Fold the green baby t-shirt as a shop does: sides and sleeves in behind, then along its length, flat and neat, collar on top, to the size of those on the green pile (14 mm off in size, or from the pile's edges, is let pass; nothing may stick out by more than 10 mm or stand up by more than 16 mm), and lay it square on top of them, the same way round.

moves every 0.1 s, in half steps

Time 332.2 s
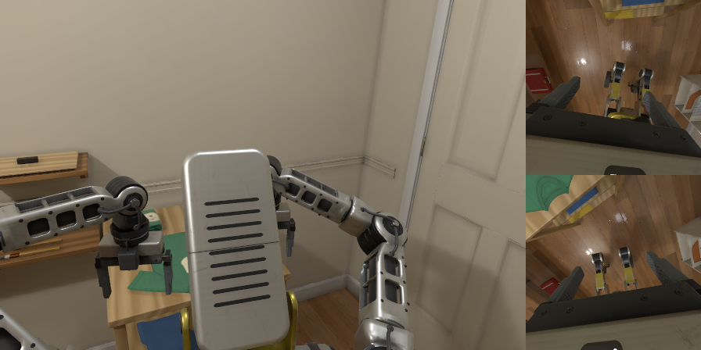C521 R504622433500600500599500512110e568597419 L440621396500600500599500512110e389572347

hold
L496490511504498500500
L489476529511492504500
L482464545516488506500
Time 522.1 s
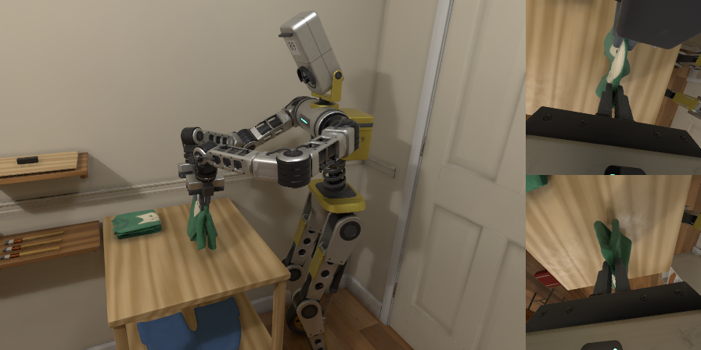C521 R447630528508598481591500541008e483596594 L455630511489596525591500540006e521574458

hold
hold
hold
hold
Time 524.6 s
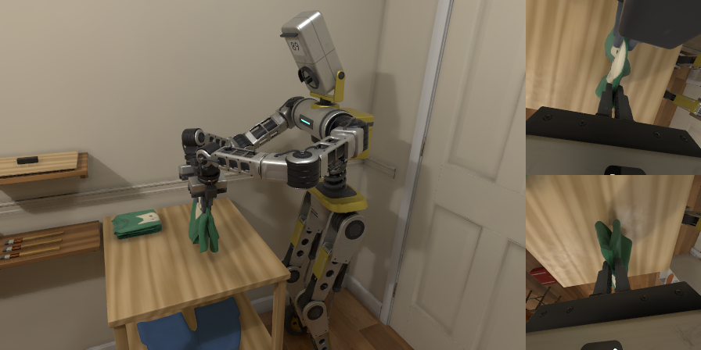C521 R449630523508598481590501544008e479601592 L457630507488596525590500544006e527575459

R485500535502508499500 L481500532500508500500 B500500521
R486500534501508497500 L480500530500508500500 B500500520
R486500532500508500500 L480500530500508500500 B500500519
R486500532500508500500 L482500529500508500500 B500500517
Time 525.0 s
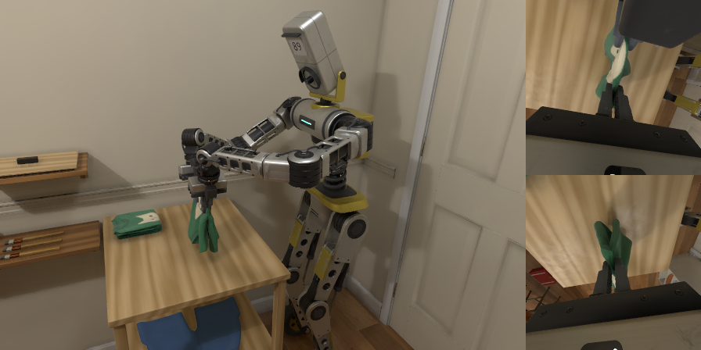C521 R448630524509598482590500544008e476603592 L457630507488596525590500544006e528575462

R489500529500508500500e490506526 L484500529500508500500e477494518 B500500514
R490500526500506500500 L484500524500506500500 B500500511
R490500522500504500500 L487498521500504500500 B500500509
R493500518500504500500 L490500517500504500500 B500500506
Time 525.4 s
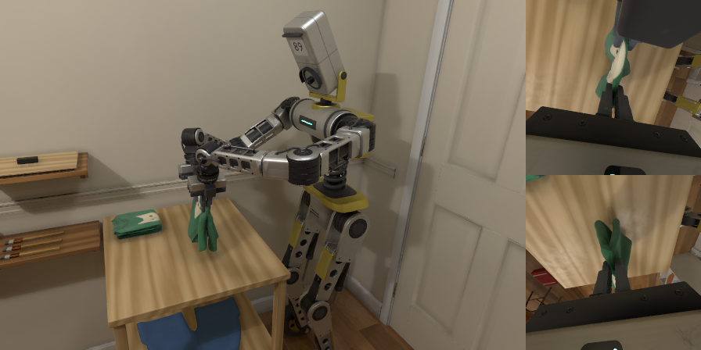C521 R448630525508598481590500543008e474605594 L456630508488596525590500543006e528575464

R493500514500504500500 L492500512500504500500
R495500513 L494500511
R496500511502502499500 L496500511500502500500
R498500505 L496500506
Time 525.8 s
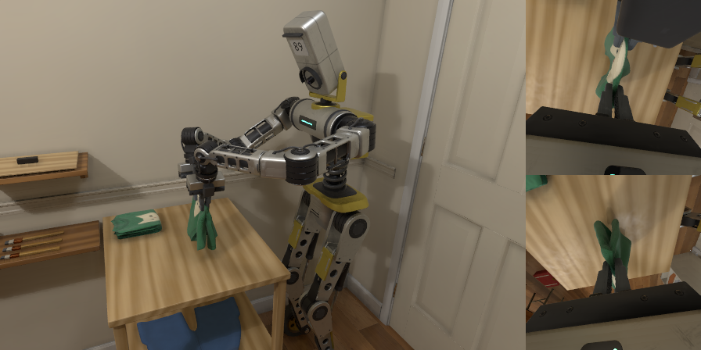C521 R447630528508598482591500541008e474606596 L455630510488596525591500541006e526575466

hold
hold
hold
hold
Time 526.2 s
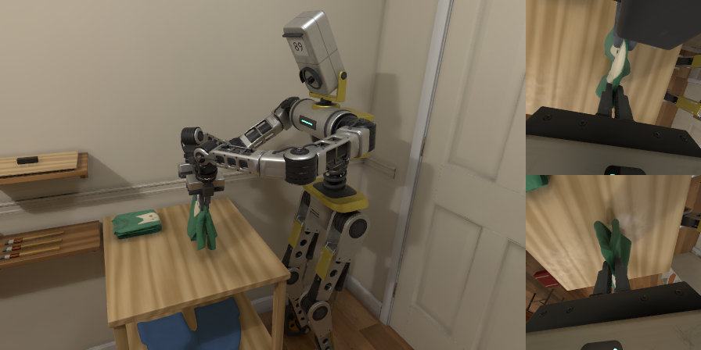C521 R447630528508598482591500541008e474606596 L455630511488596525591501541006e526575466

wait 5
R500500500500498500500 L503500501500498500500
R502500499497494499500e494496507 L504500500501494497500
R504500498497490499500e491492510 L510500502501490497500
R506500499500486500500 L514500503500486500500
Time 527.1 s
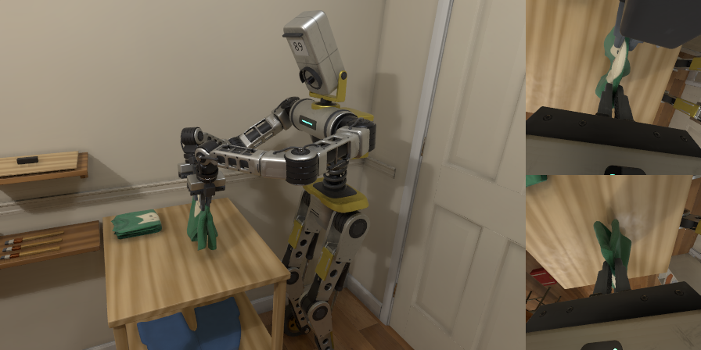C521 R447630527509598481590500544008e473605597 L455630511488596525590500544006e527575465

R508500499500482500500e486484508 L519500503500482500500
R509500496500478500500e482478510 L521500504500478500500
R507500497500476500500e485478506 L522500506500474500500
R511500495500472500500e488480503 L525500507500472500500
